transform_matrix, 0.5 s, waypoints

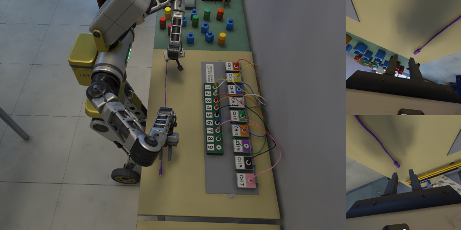R 302 -321 80, 5 -60 -80, 99 -8 12, 30. L 280 310 80, -3 63 -78, -96 -23 -15, 30. Base. Camera 381 -786 1205, -5 52 -85, 99 11 0
right matrix: 0.130 0.990 0.046 0.302 0.793 -0.076 -0.605 -0.321 -0.595 0.116 -0.795 0.080; gripper: 0.030
left matrix: 0.277 -0.960 -0.030 0.280 -0.741 -0.233 0.629 0.310 -0.611 -0.152 -0.777 0.080; gripper: 0.030
base: 0.000 0.000 0.000

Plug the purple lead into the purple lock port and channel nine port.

right matrix: -0.042 0.998 0.051 0.282 0.671 0.066 -0.739 -0.336 -0.740 0.004 -0.672 0.048
left matrix: 0.048 -0.998 -0.047 0.233 -0.663 -0.067 0.746 0.320 -0.747 -0.004 -0.664 0.048
